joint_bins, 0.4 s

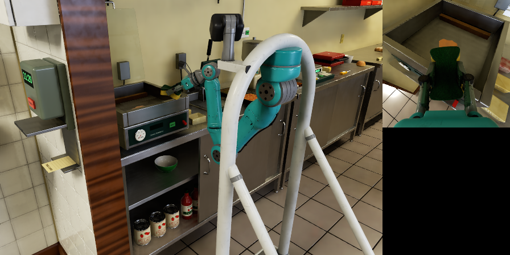R joints 0 28 142 26 -110 168, 833 100 1154, 77 42 -49, 53 -84 11, 38. Camera -333 1002 1590, 69 -61 -40, -66 -75 0

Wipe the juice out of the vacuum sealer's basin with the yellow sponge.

128 128 128 128 127 128 96
